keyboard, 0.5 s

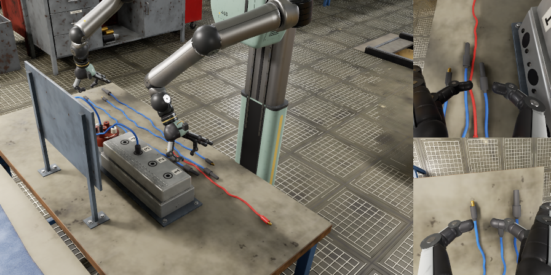R -524 921 1817, 0 97 26, 76 -17 63, 27, tips 0 -23 129, 23 101 130, 0 21 131, -23 101 130. L -25 919 1279, 46 79 -40, -77 14 -62, 31, tips 0 26 129, 23 -103 129, 0 -23 131, -23 -102 129. Base. Camera 1838, 3 54 84, 100 -5 0

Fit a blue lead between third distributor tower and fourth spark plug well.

R> a5 f24 s1 q1 L> d2 f14 q4 x1
